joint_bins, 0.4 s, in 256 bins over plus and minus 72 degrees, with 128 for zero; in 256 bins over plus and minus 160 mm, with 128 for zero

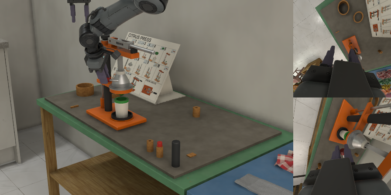R joints 64 37 -113 123 -34 -56 19, 335 -71 1002, 40 23 -88, 69 56 46, 16. L joints 117 44 -129 120 -64 7 -146, 415 245 1182, 0 0 -100, 80 -60 0, 47. Torso joints 642. Base. Camera -472 -1411 1467, 57 75 -33, 80 -60 -1

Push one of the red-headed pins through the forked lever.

148 125 131 137 119 156 102 0 128 128 128 128 128 128 128 127 127 128 128 128
